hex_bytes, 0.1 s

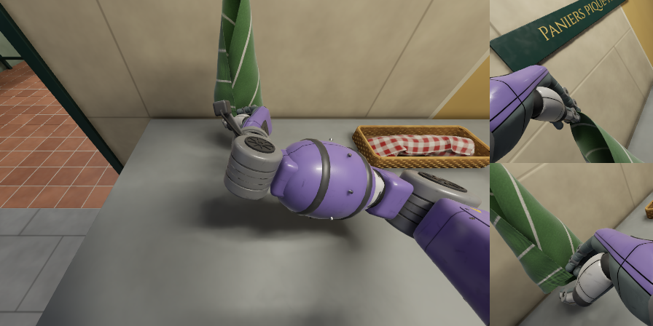R -25 263 376, -58 41 71, 78 0 63, 29, tips 15 25 124, 21 69 126, 4 70 126, -12 70 122. L -14 10 450, 31 88 36, -58 48 -66, 0, tips 17 -46 125, 22 -56 127, 3 -52 127, -13 -47 122. Base. Head 0 49. Camera 463, 0 75 66, 100 0 0

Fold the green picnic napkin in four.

8177E881C800800800B15800800800800800800800800800800800800800800800800800800FFF800800800800800800800800800800800800800800800800800
